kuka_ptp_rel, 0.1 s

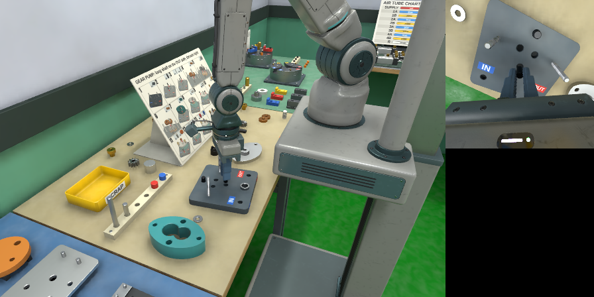R joints -42 36 0 139 3 4 1, 297 215 57, 0 0 -100, 62 -78 0, 11. Torso joints 613. Base. Camera 33 831 550, 35 -78 -52, -92 -40 0

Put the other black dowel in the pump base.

PTP_REL {A1 0.01, A2 0.40, A3 0.02, A4 -0.12, A5 0.01, A6 -0.27, A7 0.01}
GRIP(5.7)
